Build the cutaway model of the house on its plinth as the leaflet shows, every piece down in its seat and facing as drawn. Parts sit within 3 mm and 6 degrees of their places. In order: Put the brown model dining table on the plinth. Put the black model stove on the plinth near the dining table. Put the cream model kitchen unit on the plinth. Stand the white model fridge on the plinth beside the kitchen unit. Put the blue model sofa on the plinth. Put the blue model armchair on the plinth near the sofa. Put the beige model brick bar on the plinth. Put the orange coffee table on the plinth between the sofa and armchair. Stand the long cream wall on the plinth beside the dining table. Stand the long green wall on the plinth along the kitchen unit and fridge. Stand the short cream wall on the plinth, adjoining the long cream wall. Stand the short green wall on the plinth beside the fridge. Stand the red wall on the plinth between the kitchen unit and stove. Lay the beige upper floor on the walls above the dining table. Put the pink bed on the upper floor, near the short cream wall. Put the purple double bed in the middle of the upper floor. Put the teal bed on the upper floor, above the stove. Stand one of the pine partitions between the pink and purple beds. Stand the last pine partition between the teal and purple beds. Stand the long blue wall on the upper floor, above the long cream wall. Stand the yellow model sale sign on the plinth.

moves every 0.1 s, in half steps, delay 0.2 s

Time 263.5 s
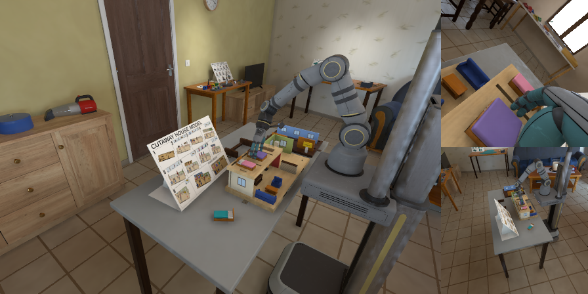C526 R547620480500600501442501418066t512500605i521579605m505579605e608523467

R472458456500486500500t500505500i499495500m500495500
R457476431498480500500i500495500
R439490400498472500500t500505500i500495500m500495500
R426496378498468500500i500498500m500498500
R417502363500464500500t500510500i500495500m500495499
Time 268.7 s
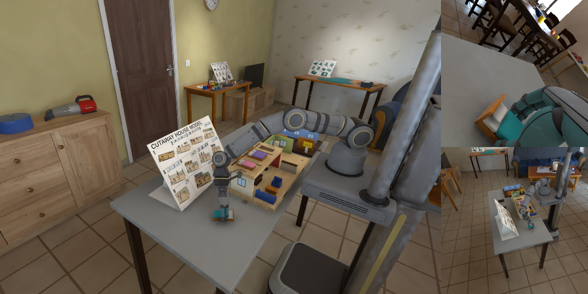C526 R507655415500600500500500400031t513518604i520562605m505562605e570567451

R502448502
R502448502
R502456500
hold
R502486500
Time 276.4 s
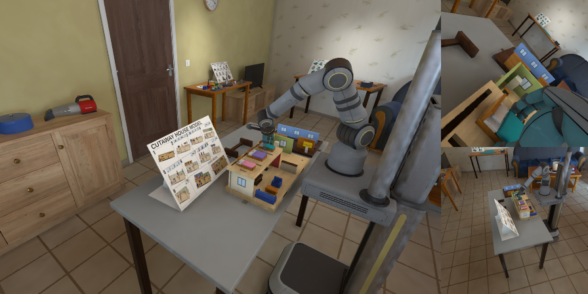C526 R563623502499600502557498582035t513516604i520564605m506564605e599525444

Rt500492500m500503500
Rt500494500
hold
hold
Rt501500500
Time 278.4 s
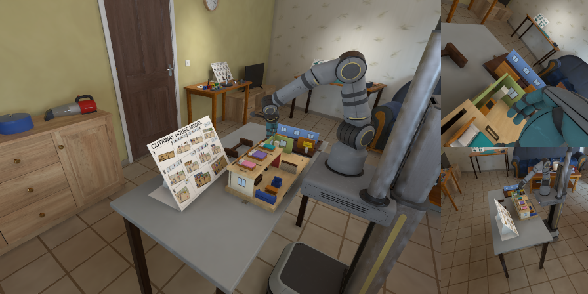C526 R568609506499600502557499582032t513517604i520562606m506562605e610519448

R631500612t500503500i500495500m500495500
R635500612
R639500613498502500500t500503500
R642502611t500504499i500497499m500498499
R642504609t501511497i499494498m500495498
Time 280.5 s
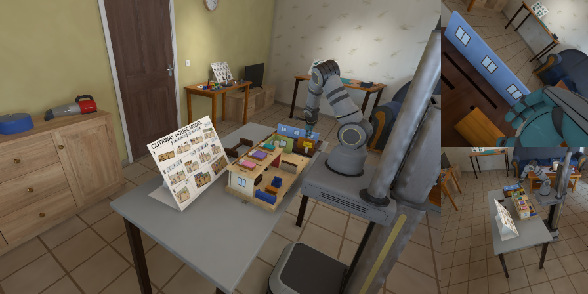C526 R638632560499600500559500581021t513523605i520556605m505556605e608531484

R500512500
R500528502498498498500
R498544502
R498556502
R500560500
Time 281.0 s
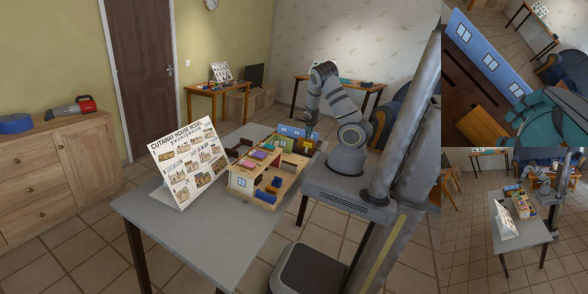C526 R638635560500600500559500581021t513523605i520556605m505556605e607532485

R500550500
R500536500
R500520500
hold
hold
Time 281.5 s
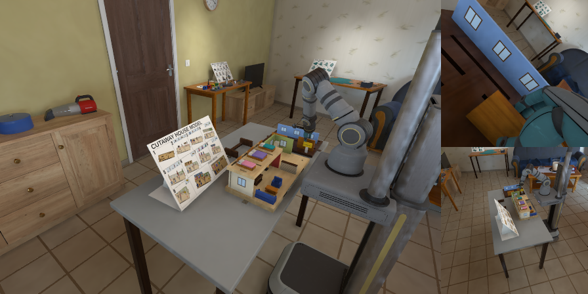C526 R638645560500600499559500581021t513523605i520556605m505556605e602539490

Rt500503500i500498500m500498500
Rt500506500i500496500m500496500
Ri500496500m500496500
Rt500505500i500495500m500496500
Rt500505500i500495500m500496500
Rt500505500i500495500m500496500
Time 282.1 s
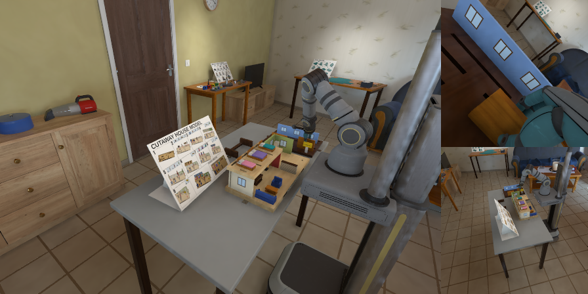C526 R638646560500600499559500581015t513526605i520553605m505554605e602540491

Rt500505500i500495500m500495500
Rt500500499i499500500m500495500
Rt500504499i499498500m500499500
Rt501509497i499496499m500499499
Rt501514496i499494498m500497498
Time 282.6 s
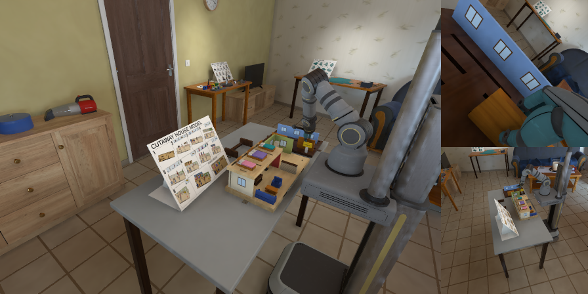C526 R638646560500600499559500581005t513530605i520548606m506548606e602540491

Rt501515495i499493497m499495497
Ri499492497m499494497
R498492500
R500480500
R500460500
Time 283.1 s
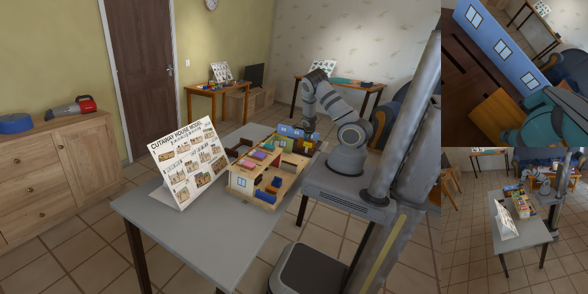C526 R638646560500600499559500581003t513532605i520548606m505548605e602540491

R500442500
R500428502
R500422500
R500434500
R500450500
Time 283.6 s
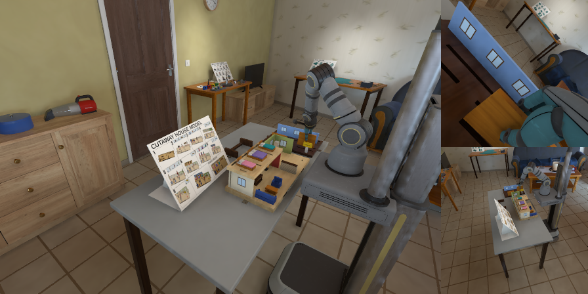C526 R638636560500600500559500581003t512532605i521547606m505548605e605534487

R500472500
hold
hold
hold
hold
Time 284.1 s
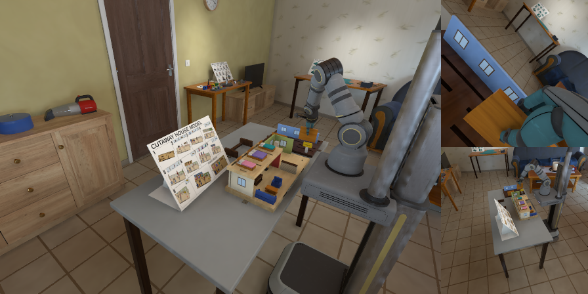C526 R638628560500600499559500581003t512532605i521547606m505548605e609529482

hold
R500490502
R500478502
R500452502
R500430500
R493404495
R484388488e558452432
R460388472
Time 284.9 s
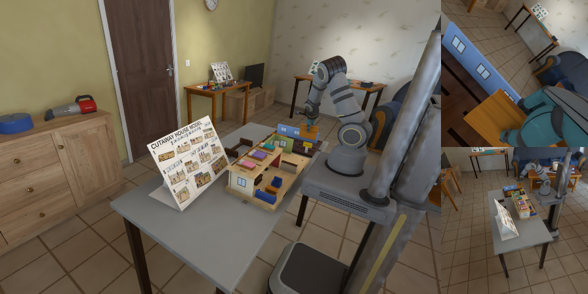C526 R638623560500600499559500581003t512532605i521547606m505548605e612526478

R436400456500500502500
R404428434
R378454418502502502500
R362476404
R355490398502502500500
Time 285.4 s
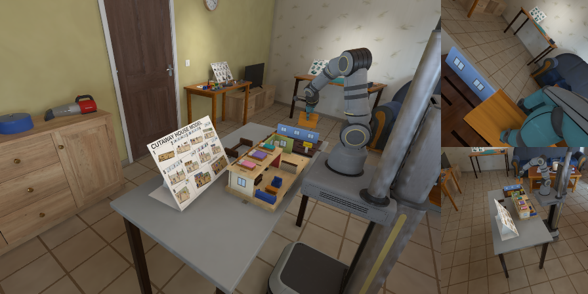C526 R629602554499600500558500581003t512532605i521547606m505548605e624517463

R354496392502502500500
R356500389
R359500383502502502500
R364500377
R367502374
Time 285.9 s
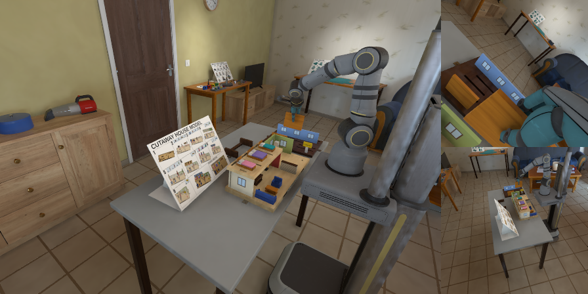C526 R601599534499600502559499580003t512532605i521547606m505548605e631515457

R371502370500500502500
R374502367502500502500
R378502363502502502500
R381502360502502502500
R383502358
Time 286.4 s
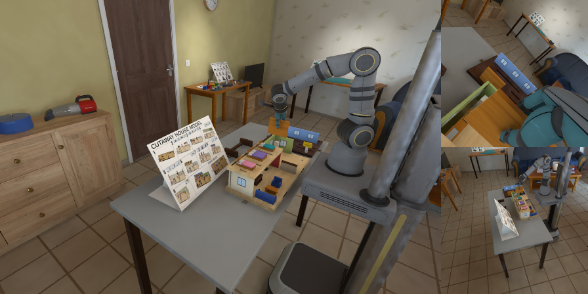C526 R574599509498600503560499580003t512532605i521547606m505548605e624516454

R385502360500502502500t503513495i498492497
R392504365
R406514381502500502500
R423528400502500502500
R445548432
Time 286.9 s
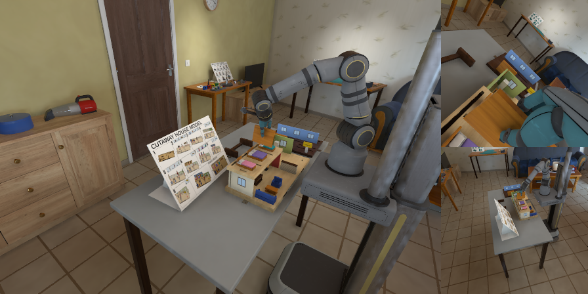C526 R553599484497600505561498579003t513532605i521547606m505548605e609520448

R466560457
R482558481
R495546493e482516485
R500526500
hold
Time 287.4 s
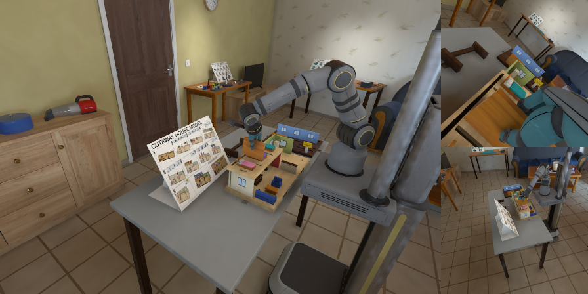C526 R539608467496600506561497579003t513532605i521547606m505548605e597527442

hold
hold
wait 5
R499500504
R499506504498502500500
R499510504498502498500
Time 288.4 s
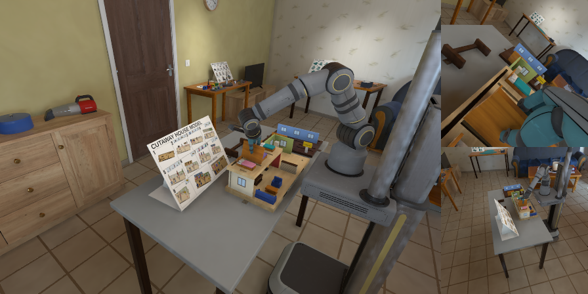C526 R539611467496600506561498579003t513532605i521547606m505548605e596528441

R500512502
R500510502
R502508500
R504506501
R506506501498500500500
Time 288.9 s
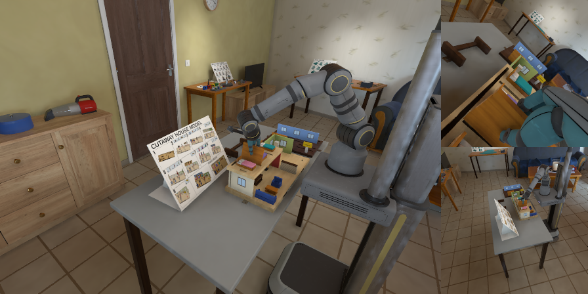C526 R539613467497600505562498579003t513532605i521547606m505548605e595529441

R504506501
R500508502497500495500
R497510504495500493500
R495510505493500491500t501513496
R495510505493500491500
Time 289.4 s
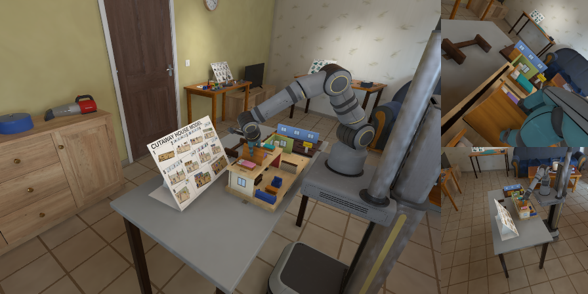C526 R539614467497600504562498579003t513532605i521547606m505548605e595529441

R495508505
R497508504
hold
hold
Rt502511496i498493497
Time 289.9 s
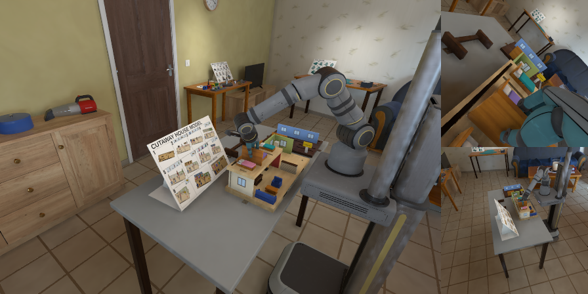C526 R539616467502600501562498579003t512532605i521547606m505548605e592531441

Rt501505499i499497499m500498499
Rt500499500i500501500m500501500
Rt500499500i500501500
Rt500499500i500502500m500502500
Rt500498500i500502500m500503500
Rt500495500i500505500m500505500
R502498502t500494499i500506500m500506500
Ri500504500m500503500
hold
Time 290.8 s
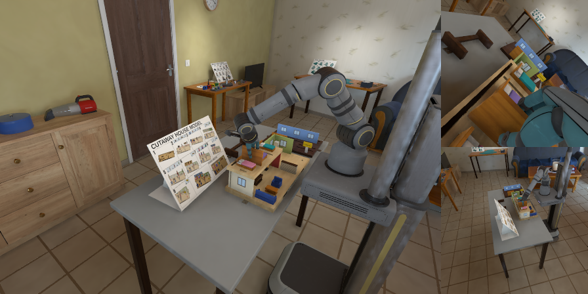C526 R539617467502600501562498579013t512527605i520552606m505553605e592532441

hold
Rt501500500
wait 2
R500490502
R500476502
R500452502
R501430504
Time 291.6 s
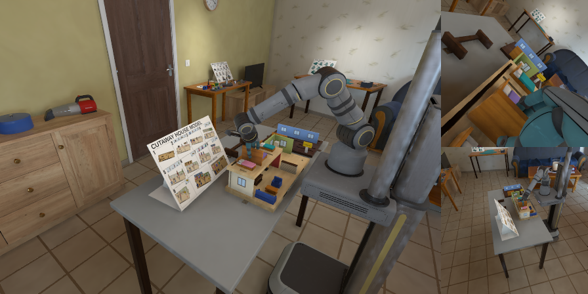C526 R539616467502600501562498579018t513524604i520554606m505555605e592531441

R505414509
R510410518t500497500i500503500m500503500
R523426540
R537446566m500502500
R556470601500500500500
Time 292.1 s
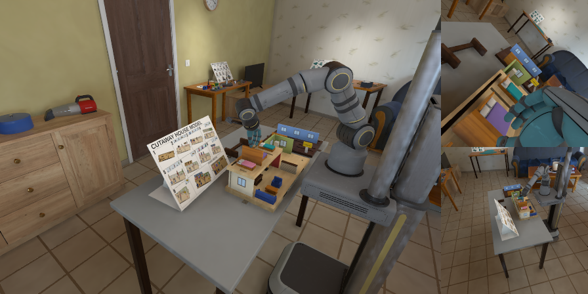C526 R539602469502600501562498579021t513523604i520556606m505556605e597527443

R571486627
R580496645
R585500654498498502500
R588500658
R590500660
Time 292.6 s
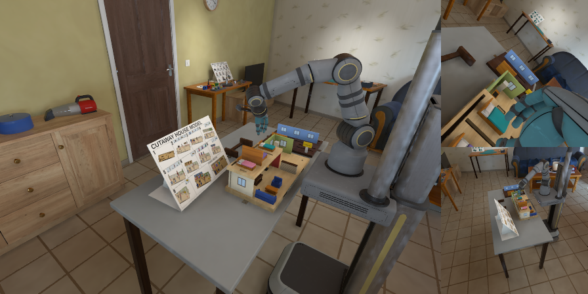C526 R550596487502600501562498579024t513521604i520557606m505558605e606521449

R590500660500498500500
R590500660
R590500660
R590506660502498500500
R588520660502498502500
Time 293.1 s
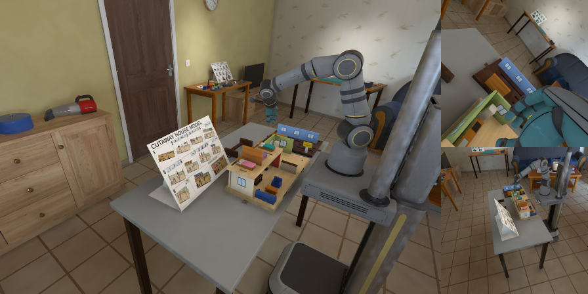C526 R569597522501600499561500580024t513521604i520557606m505558605e613519456

R588540662
R588570662502498502500
R587596658
R577618642
R566628621
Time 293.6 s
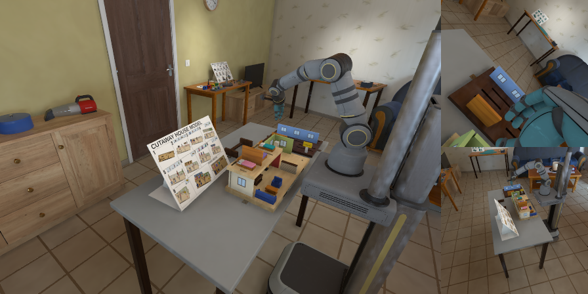C526 R587604554500600499560501580024t513521604i520557606m505558605e607523466

R548622588502498502500
R530608557
R516582529
R504556513
R499532504
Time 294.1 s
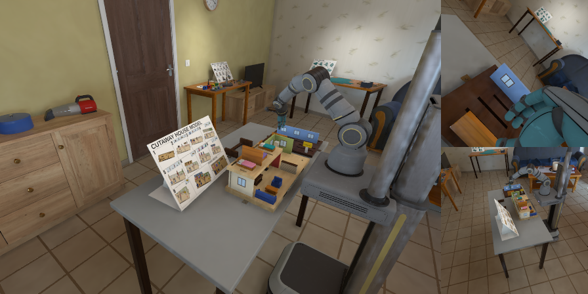C526 R599627574500600499559501581024t513521604i520557606m505558605e600537485

hold
hold
R500500500
hold
hold
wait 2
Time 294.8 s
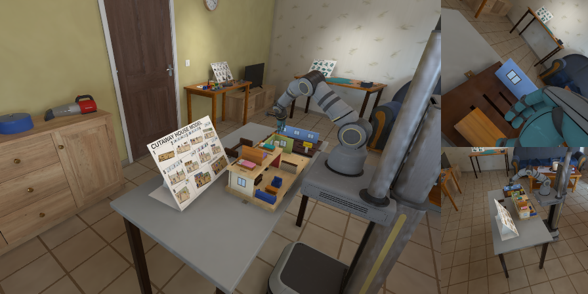C526 R599632575500600500559500581024t513521604i520557606m505558605e598541488

R498500500
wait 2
R500506500
R500514500
R500530500
R500544498
R500556498
R500558500
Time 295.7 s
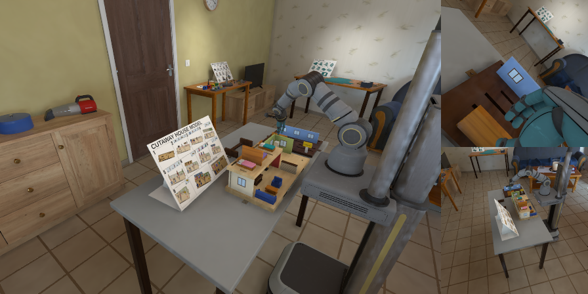C526 R599634575499600500559500581024t513521604i520557606m505558605e597542489

R500548500
R502534500
R500520500
R500508500
hold
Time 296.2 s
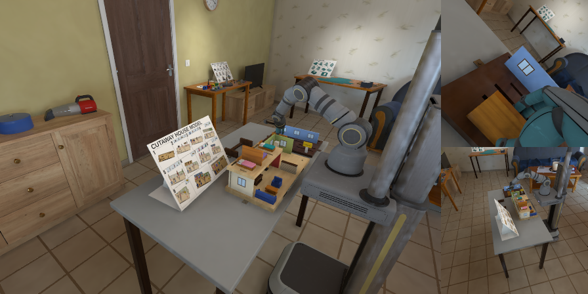C526 R599645575500600500559500581024t513521604i520557606m505558605e594548491

Rt500503500i500496500m500498500
Rt500505500i500494500m500495500
Rt500505500i500494500
Rt500504500i500493500m500495500
Rt500504500i500494500m500495500
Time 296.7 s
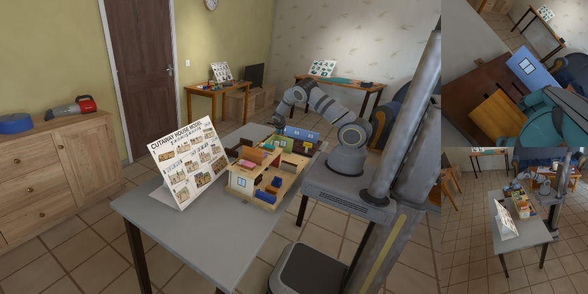C526 R599646575500600500559500581017t513524604i520553606m505555605e594549492

Rt500504500i499493499m500495500
Rt500504500i499493499m500495500
Rt500501500i500498500m500495500
Rt500499500m500495500
Rt500502500i500498500
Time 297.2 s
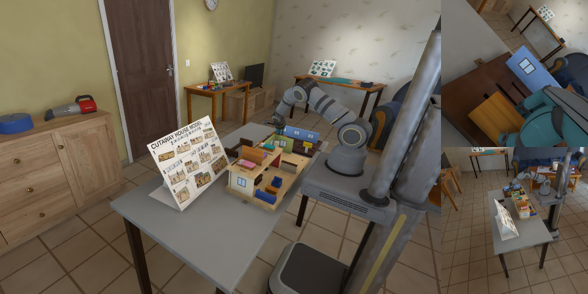C526 R599646575500600500559500581006t513528605i520546606m505547605e594549492

Rt500508498i499495499m500499499
Rt501513496i498494497m500498497
Rt501515495i498493497m500496497
R500492500
R500480500i498492497
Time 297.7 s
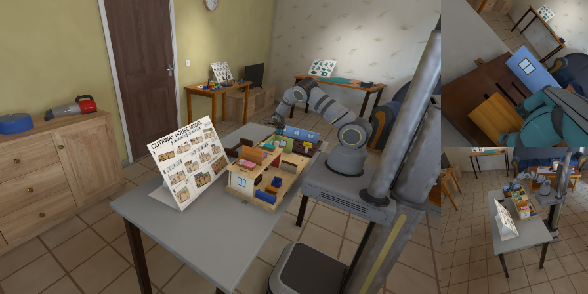C526 R599646575500600500559500581004t513529605i520545606m505546605e594549492

R500458500t501512496
R500438500
R500424500
R500422500
R500436500
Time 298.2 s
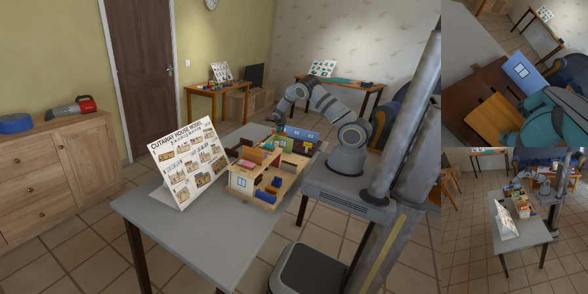C526 R599639575499600500559500581003t512529604i520545606m506546605e595546490

R500454500
R500474502
hold
R500494502
hold
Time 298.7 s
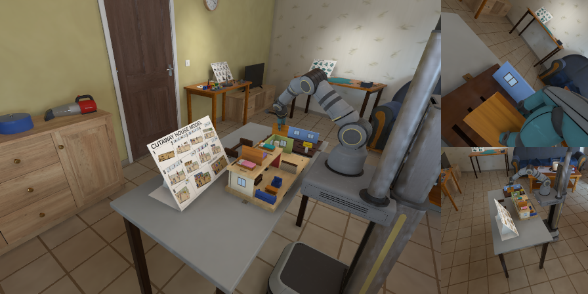C526 R599628575500600500559500581003t512529604i520545606m506546605e598539487

hold
hold
R500490500
R500478500
R500452500t503512496m499494497
R500428500
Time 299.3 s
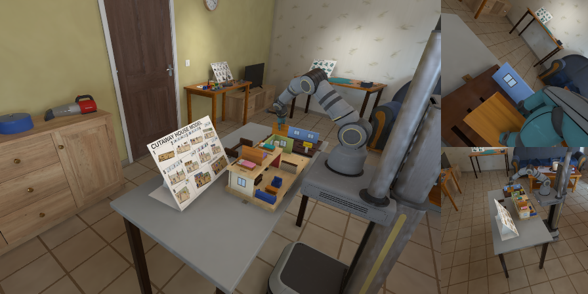C526 R599627575499600500559500581003t512529604i520545606m506546605e599539487

R497400495
R494382485
R481378463
R469386435500502500500
R452410400500502502500
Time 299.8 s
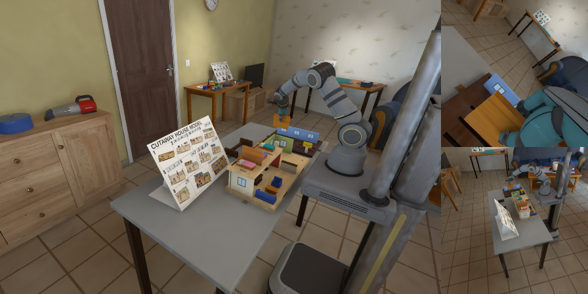C526 R598611574499600500559500581003t513529604i520545606m505546605e603533482

R438436372
R426462352499502504500
R422482341
R420494337499504504500
R421500335
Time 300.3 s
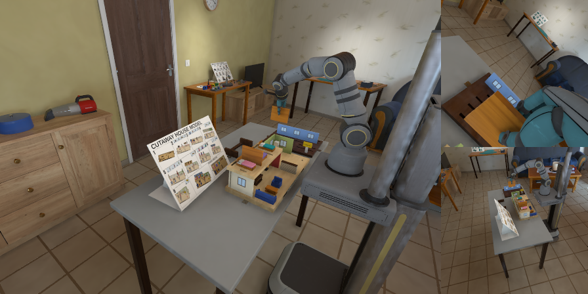C526 R587595552498600501560501580003t513529604i520545606m505546605e610522466

R418502337501504504500
R418502337
R420504337501502504500
R424508342
R431526361500502502500
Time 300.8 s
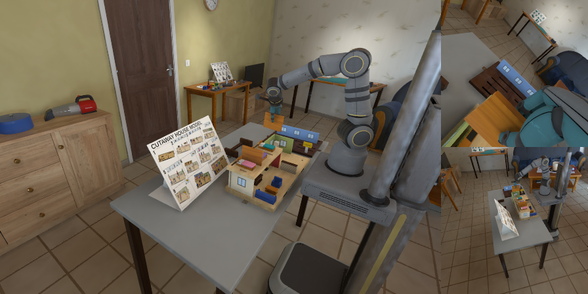C526 R571595519495600502561501579003t513529604i520545606m505546605e619517456

R444546385500502502500
R459566419
R475576448
R487568476
R495552489
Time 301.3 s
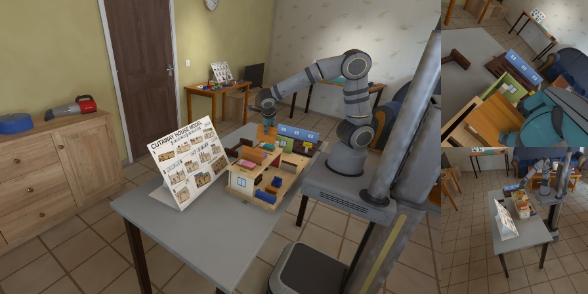C526 R559602495493600503562501579003t513529604i520545606m505546605e615518451

hold
R502512500
hold
hold
hold
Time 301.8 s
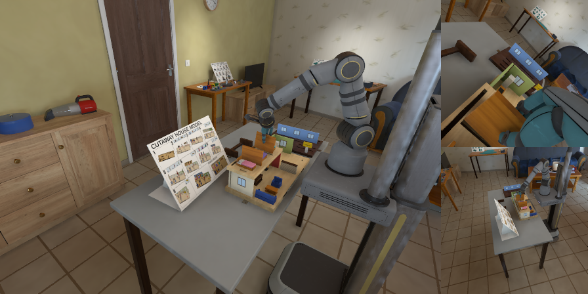C526 R558610492493600503562502578003t513529604i520545606m505546605e609520450

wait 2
R499502504
R499506504500496502500
R499508506
R499508504
R499506504
R500508502
R502508500
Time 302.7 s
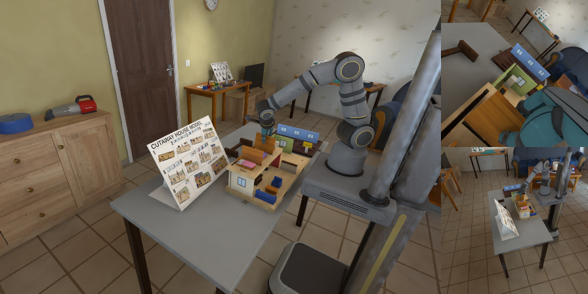C526 R557612493492600503561503580003t513529604i520545606m505546605e609520450

R502508500
R502506500
R504506499498498500500
R502506500498498498500
R500508502497500495500
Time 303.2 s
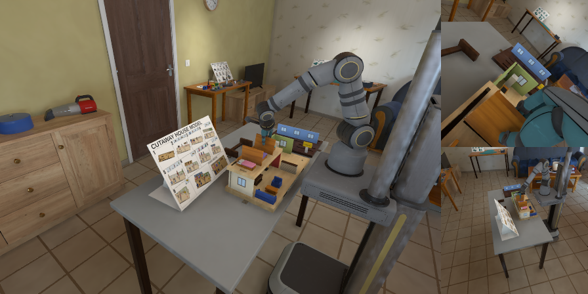C526 R557613493492600503561502580003t513529604i520545606m505546605e608520450

R497510504495500493500
R495512505493500491500
R495510505493500491500
R495508505
R497506504
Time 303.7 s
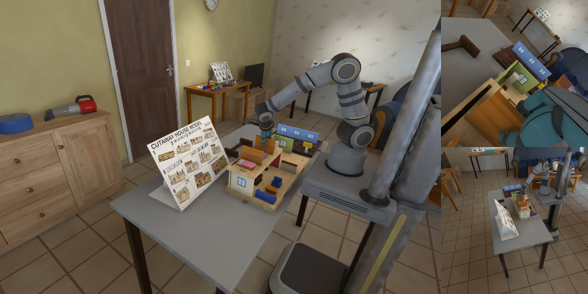C526 R557615493496600500560503580003t513529604i520545606m505546605e606521450

R500504502t501512496m499495498
hold
hold
Rt501510497i498494497m500496498
Rt501504499i499498499m500499499
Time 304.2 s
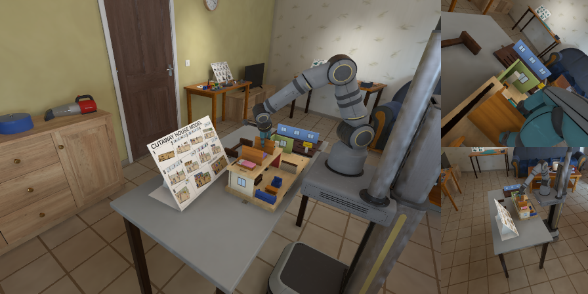C526 R557616493498600498560502580003t513529604i520545606m505546605e604522451

Rt500499500i500501500m500501500
Ri500501500m500501500
Rt500498500i500502500m500502500
Rt500498500i500502500m500502500
Rt500495500i500506500m500506500
Ri500508500m500506500
Rt500498500i500506500
hold
Rm501501500
